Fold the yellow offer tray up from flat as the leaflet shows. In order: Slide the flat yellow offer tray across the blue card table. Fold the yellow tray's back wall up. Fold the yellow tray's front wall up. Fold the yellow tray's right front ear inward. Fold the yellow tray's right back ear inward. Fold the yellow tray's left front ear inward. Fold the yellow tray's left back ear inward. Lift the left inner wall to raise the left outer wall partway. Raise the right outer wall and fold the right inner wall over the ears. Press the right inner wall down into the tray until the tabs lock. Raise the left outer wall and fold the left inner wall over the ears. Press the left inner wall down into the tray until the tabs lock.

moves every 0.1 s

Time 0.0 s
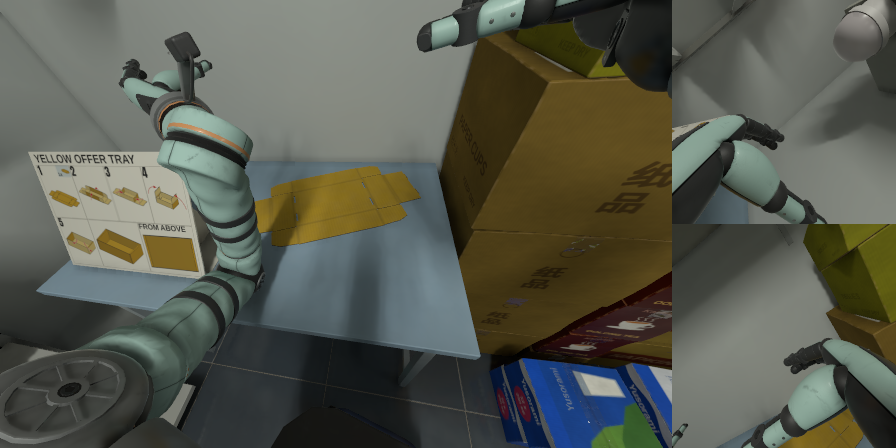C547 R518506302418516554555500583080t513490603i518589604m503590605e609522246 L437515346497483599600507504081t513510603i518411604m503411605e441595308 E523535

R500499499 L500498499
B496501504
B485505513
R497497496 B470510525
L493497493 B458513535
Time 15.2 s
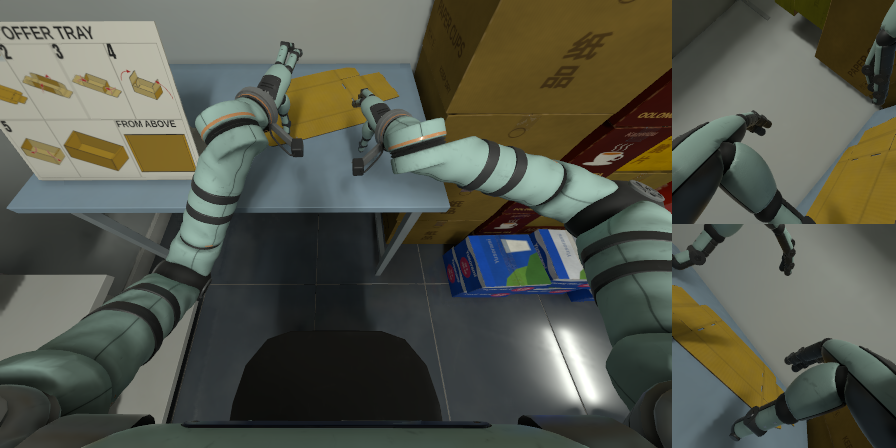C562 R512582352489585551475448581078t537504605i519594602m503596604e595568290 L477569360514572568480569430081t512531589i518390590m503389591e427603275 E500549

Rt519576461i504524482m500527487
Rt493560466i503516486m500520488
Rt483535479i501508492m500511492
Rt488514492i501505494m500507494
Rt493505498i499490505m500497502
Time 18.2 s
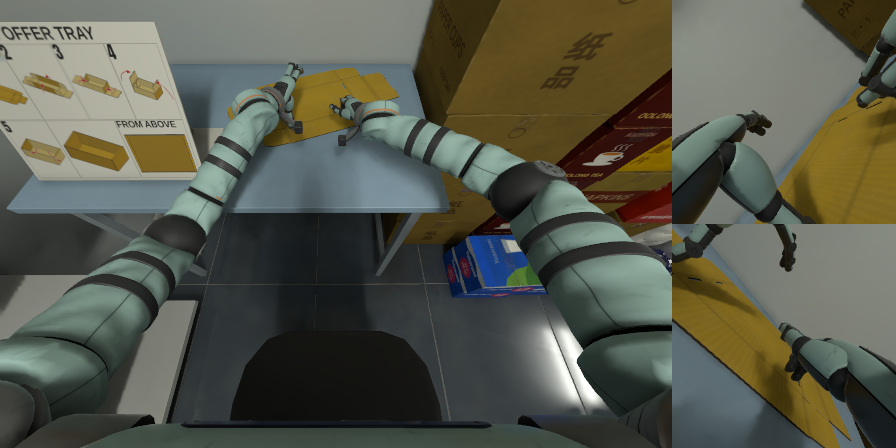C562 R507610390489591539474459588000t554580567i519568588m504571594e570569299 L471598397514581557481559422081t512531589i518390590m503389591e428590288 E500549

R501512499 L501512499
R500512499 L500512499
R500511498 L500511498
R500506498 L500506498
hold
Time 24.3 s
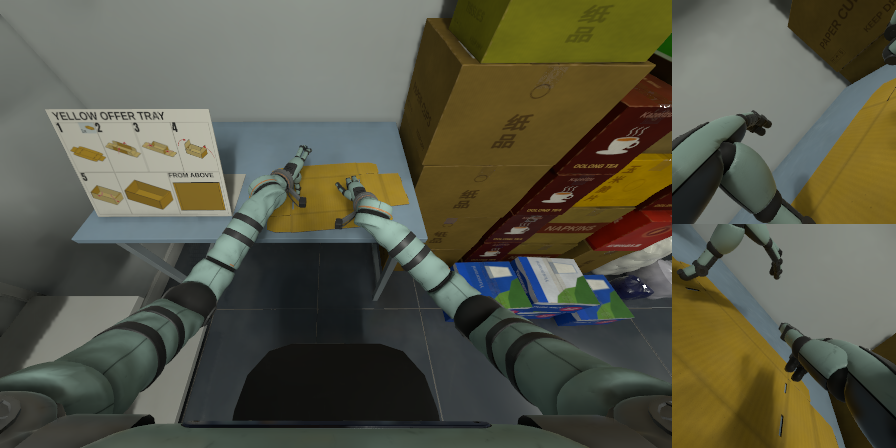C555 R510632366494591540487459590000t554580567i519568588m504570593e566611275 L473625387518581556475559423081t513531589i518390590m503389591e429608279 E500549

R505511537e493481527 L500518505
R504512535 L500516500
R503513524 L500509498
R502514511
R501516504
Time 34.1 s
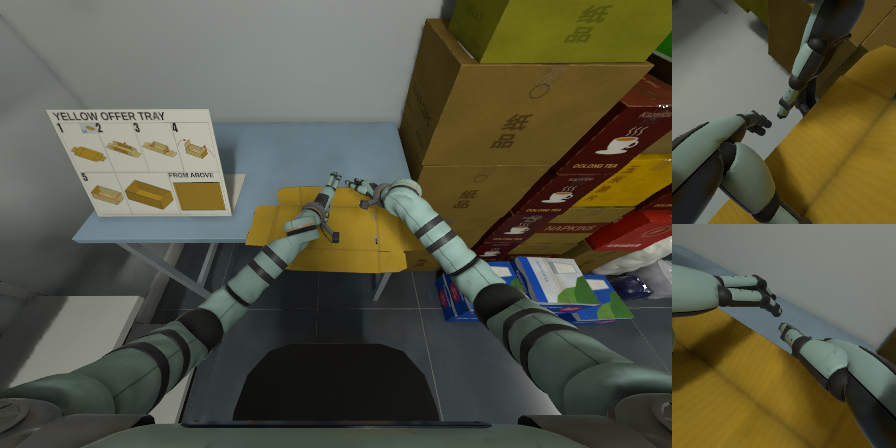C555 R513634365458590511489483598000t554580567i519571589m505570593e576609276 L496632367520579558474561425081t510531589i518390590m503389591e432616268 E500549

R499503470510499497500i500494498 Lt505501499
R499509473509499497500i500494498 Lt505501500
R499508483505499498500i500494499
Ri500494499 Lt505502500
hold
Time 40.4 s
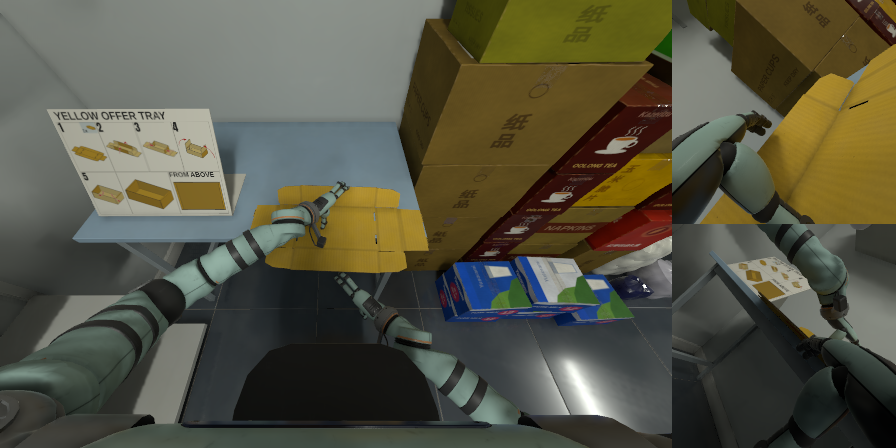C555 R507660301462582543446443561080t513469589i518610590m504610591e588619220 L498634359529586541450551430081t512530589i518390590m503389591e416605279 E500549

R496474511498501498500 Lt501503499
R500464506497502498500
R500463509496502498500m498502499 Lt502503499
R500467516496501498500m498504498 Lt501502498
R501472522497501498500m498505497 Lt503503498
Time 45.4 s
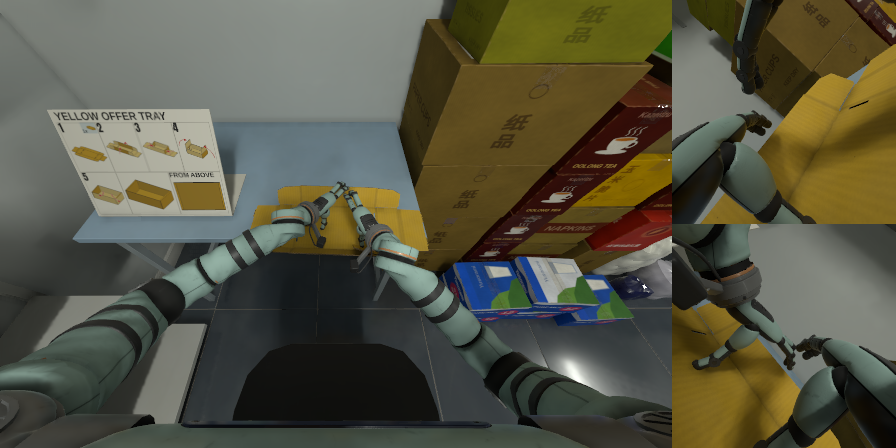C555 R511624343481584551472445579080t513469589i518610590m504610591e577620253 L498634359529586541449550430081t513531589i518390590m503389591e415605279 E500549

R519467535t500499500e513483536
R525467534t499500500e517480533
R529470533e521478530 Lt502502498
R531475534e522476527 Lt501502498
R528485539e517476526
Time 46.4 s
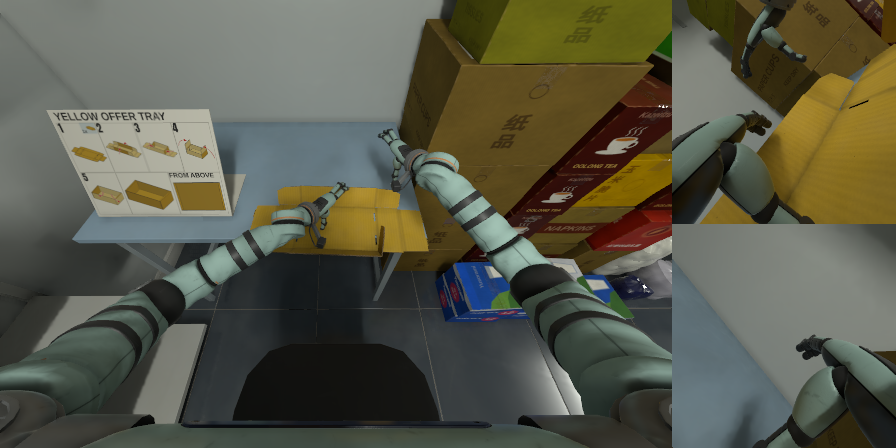C555 R537611388481584551472446579080t513469589i518610590m504610591e589596284 L498635359529586541450550430081t513531588i518390590m503389591e415605278 E500549

R511534524 Lt503503499
R504545507
R499542486 Lt502503499
R497530470
R496510465 Lt501502498
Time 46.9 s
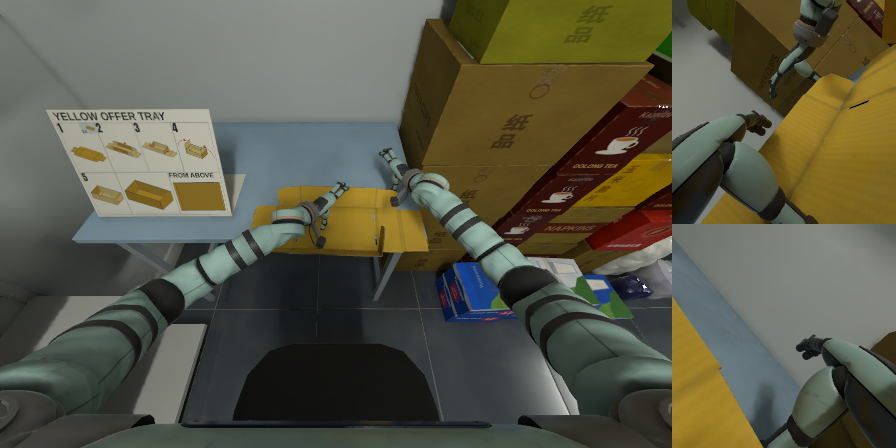C555 R540629390481584551472446579080t513469589i518610590m504610591e585601281 L498634359529587541449550430081t514532589i518390590m503389591e415605279 E500549

R496494467
R490487471 Lt504502497
R483486476 Lt501502498
R475486484
R469486492
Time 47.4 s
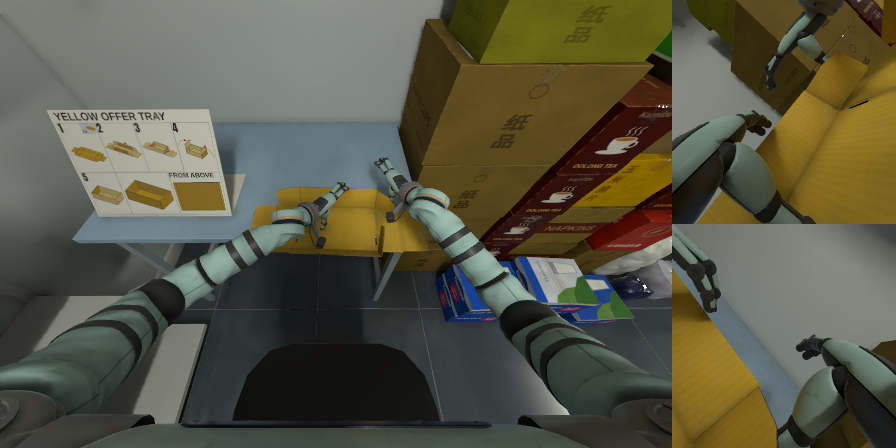C555 R532624374481584551472445579080t512469589i518610590m504610591e585609271 L498634359529586541449550430081t513532589i518390590m503389591e415605279 E500549

R467490500
R467494507
R468500513
R471505516t501500500
R478509521
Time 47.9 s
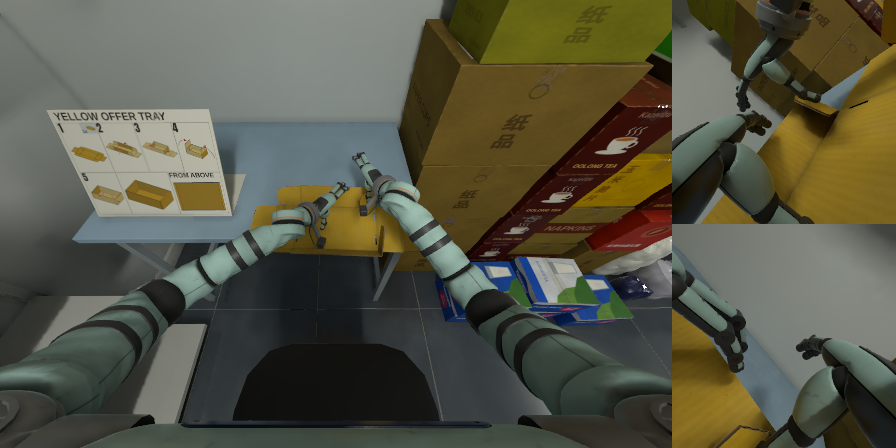C555 R516623378481584551472446579080t512469589i518610590m504610591e570610277 L498635359529586541450550430081t513531588i518390590m503389591e416605279 E500549

R485512524 Lt502502499
R492508516t501500500
R498501504
R502489489
R504478476
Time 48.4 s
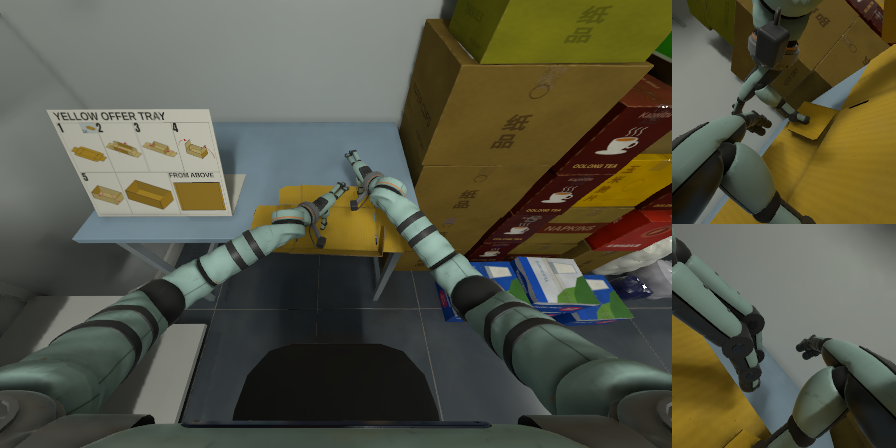C555 R512626384481584551472446579080t513469589i518610590m504610591e566608280 L498635359529586541450550430081t513531588i518390590m503389591e416605279 E500549

R506472471e514510485 Lt501502498
R506471471e514507487
R507470473
R507469476
R504480485t499500500 Lt502503499
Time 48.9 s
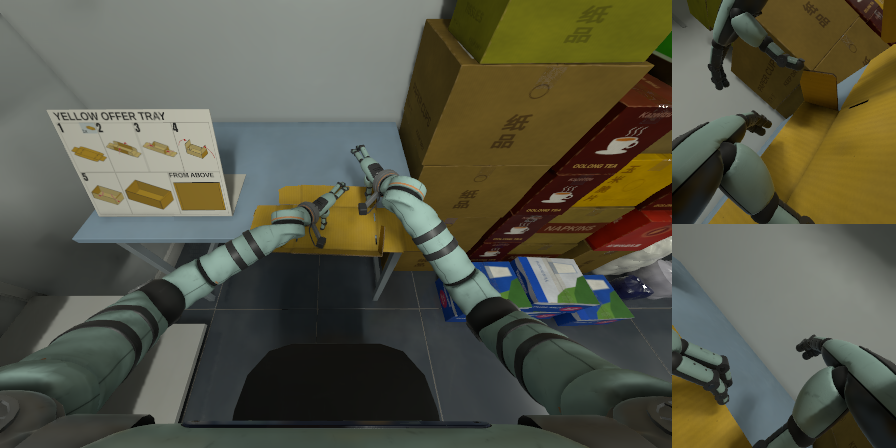C555 R515609368481584551472445579080t513469589i518610590m504610591e573612273 L498635359530586541450551430081t513531588i518390590m503389591e415605279 E500549

R502492495
hold
R500499500 Lt501503499
Lt500503498
hold
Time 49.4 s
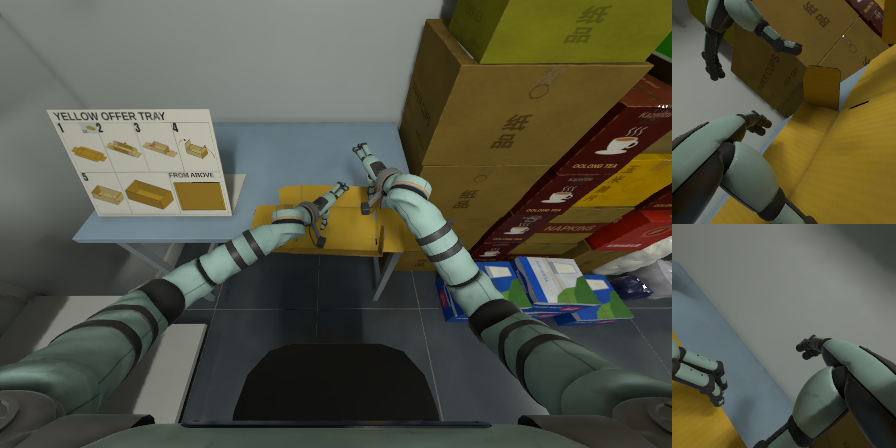C555 R516608367481584551472446579080t513469589i518610590m504610591e573612273 L498634359529586541450550430081t513532589i518390590m503389591e415605279 E500549

L498501500t501502498
L495482500503498497500t503502498
L493461500504496497500t499502497
L493450499503496498500t499501499
R499498496501503500500 L490453496502496499500t498500500e489489506
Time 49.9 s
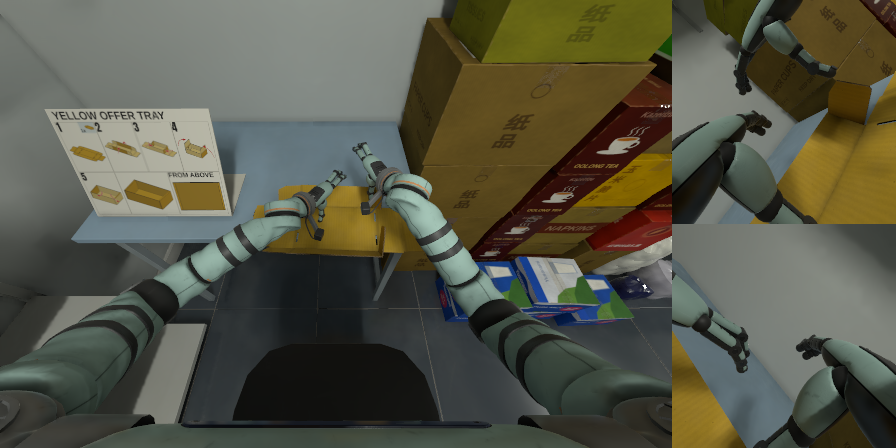C555 R516608367481584551472446579080t513469589i518610590m504610591e573612272 L496624359530585544453553429081t514532589i518390590m503389591e413604278 E500549

R495501490502509500500 L481463486501496500500
R490505486503515500500e474514484 L472476477501496500500
R489509485503516500500e478512484 L466488470501496500500t499500500
R491518487503513500500e488508486 L464496467500496500500
R495533492502507500500e507502493 L464499467500496500500
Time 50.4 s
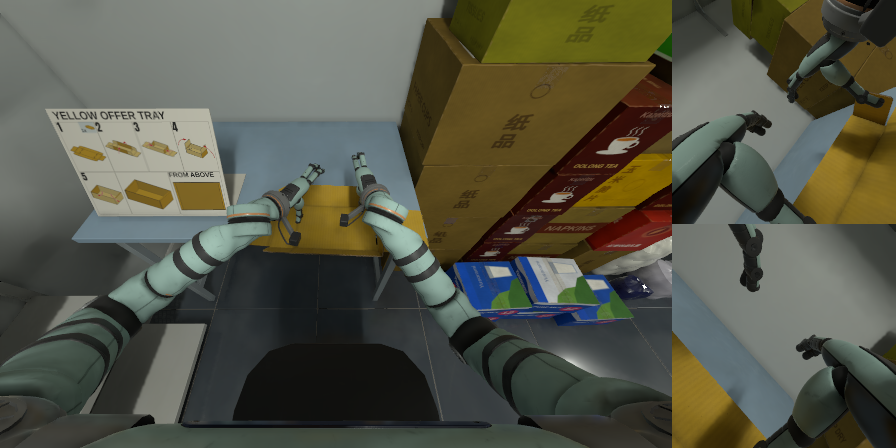C555 R513611362492582557489442581080t512469589i518610590m504610591e564617265 L482609348526584547459554427081t512532589i518390590m503389591e399603269 E500549

R499544497e515500496 L465501467500496500500
R502544499e509502494 L465501466500496500500
R501536498e502503494 L467505468500497500500
R500525498e499502496 L473519474500497500500
R500516499e499501498 L481533483
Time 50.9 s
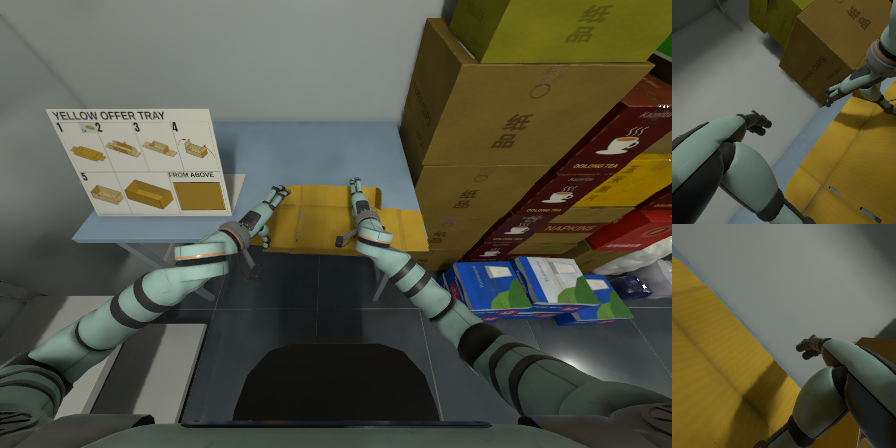C555 R512633361494581559492441580080t512469588i518610590m504610591e568618262 L462613330524583550465555424081t512532589i518390590m503389591e385601246 E500549

R501510499e499500499 L491543492
Rt502499500e500501498 L499543505
R503508502t504498499 L503530525
Rt504497499 L504514538
Rt505496498 L503497538
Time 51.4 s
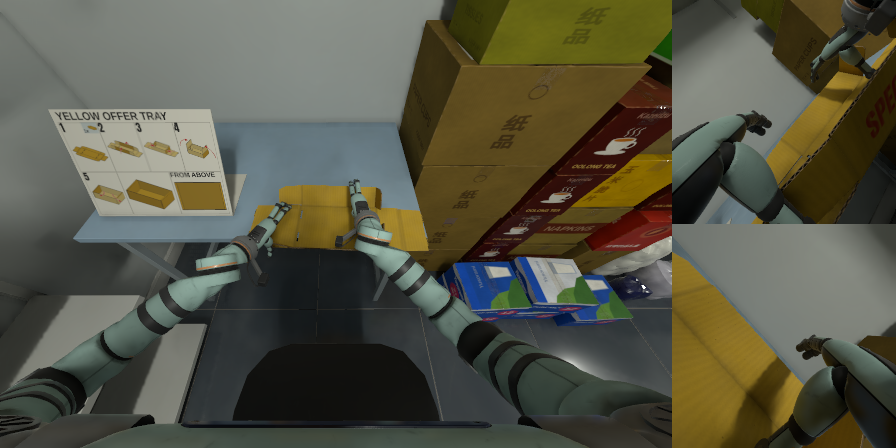C555 R512634361495583556491444582080t511471590i518610590m504610591e568618264 L460631338523583550465555424081t512532589i518390590m503389591e390606247 E500549

R503507501504501501500 L505487533t500499500
Rt505496497 L512483527
L520483521t499499500
L527485514t501500499
Rt504495497 L531487506
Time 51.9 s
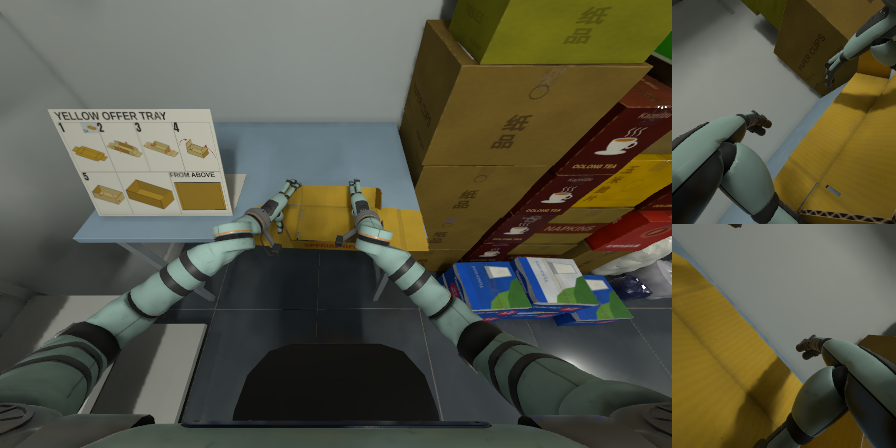C555 R512634361494583555491445583080t511470590i518610590m504610591e568618264 L468624351523584550465555424081t511531589i518390590m503389591e396605262 E500549

Rt505495496 L532491497t502500500e521510511
Rt504495496 L532495490t502500500e522512504
Rt507495496 L531501486e523515497
Rt506495495 L527507482e521516491
Rt504495496 L520512477t502500500e516516483
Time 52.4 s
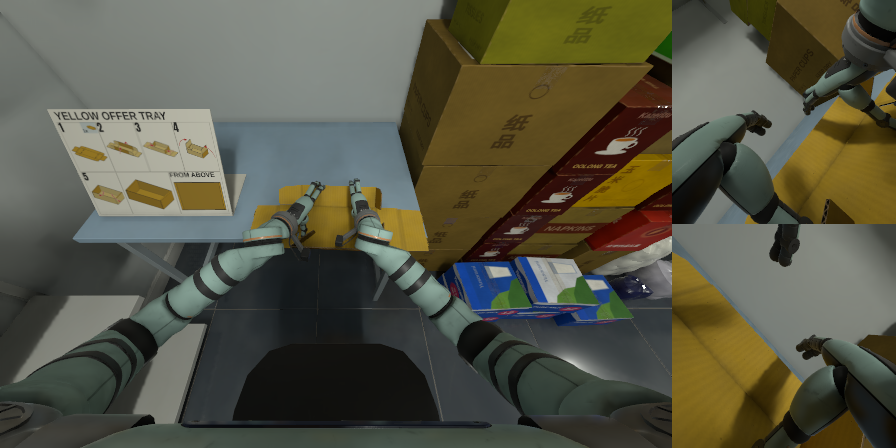C555 R512633361494583555491445583080t511470590i518610590m504610591e568618264 L483623347523584550465555424081t512531588i518390590m503389591e408612263 E500549

Rt505495495 L514512477t503500501e511513481
Rt503495495 L507507486e505506488
Rt504495494 L501498501
Rt503495494 L496484520
Rt504495494 L491473534t501501500
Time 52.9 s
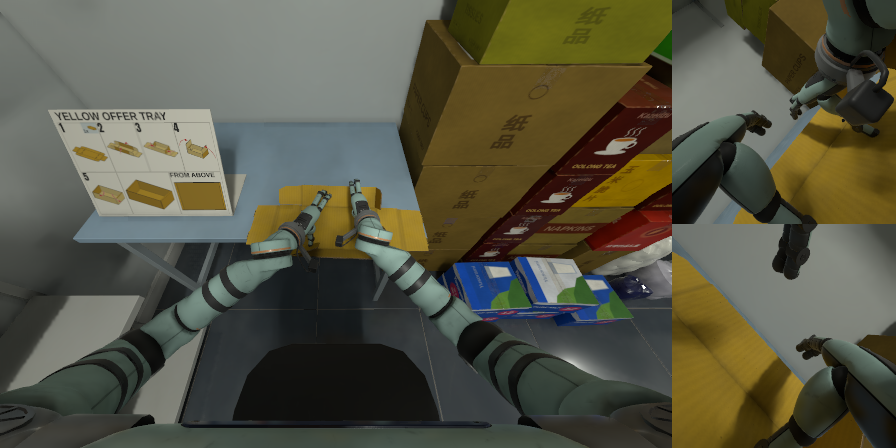C555 R512634361494583555491444583080t512470589i518610590m504610591e567618264 L487624344523584550465555424081t515531589i518390590m503389591e410614261 E500549

Rt505494495 L485468538t499500500
Rt506494494 L480468536
L475470534t498500499
Rt507494495 L473475535
L476485540
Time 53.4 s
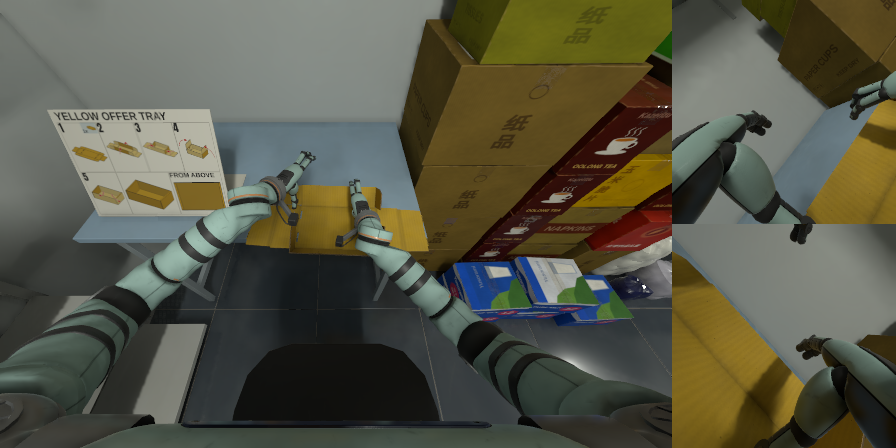C555 R512634361494583556491444583080t512470589i518610590m504610591e568618263 L475609363523584550465555424081t513531589i518390590m503389591e403600277 E500549

L481494545
Rt507493494 L484500548
L486503548
L486504548
L487509545
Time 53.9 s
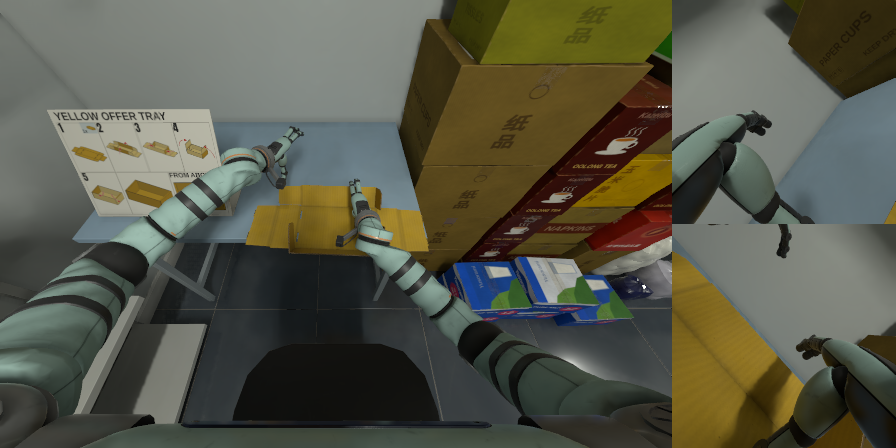C555 R512634361494583555491444583080t513469588i518610590m504610591e568618263 L466609389523584549465555424081t513531589i518390590m503389591e405586290 E500549

L490522535
Rt507493495 L493536523
L497545510
Rt506493495 L500544494
L501531471
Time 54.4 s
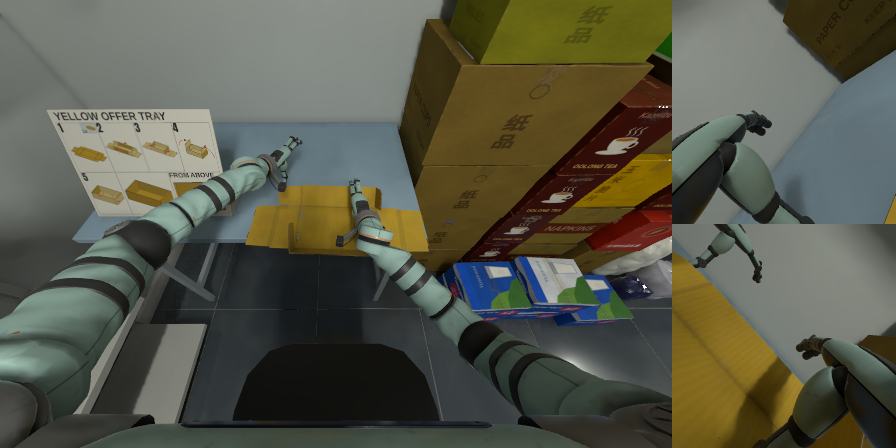C555 R512634361494583555491444583080t513469588i518610590m504610591e568618263 L462625400523584550465555424081t513531589i518390590m503389591e414585296 E500549

L500512458
L498496460
L502488466
Rt506493495 L510485471e491514480
L518485477e500511487
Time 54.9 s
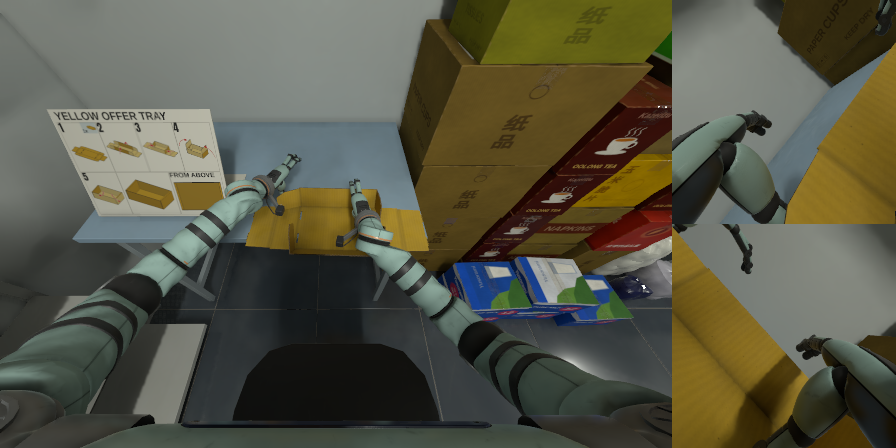C555 R512634361494583556491444582080t513469588i518610590m504610591e568618263 L464626380523584550465555424081t512531589i518390590m503389591e407601279 E500549

L525485484e510511494
Rt505493496 L530487492t501500500e518509501
L533492500e524507508
Rt506494495 L534496506e528504511
Rt508494495 L532502511t502500500e530501513
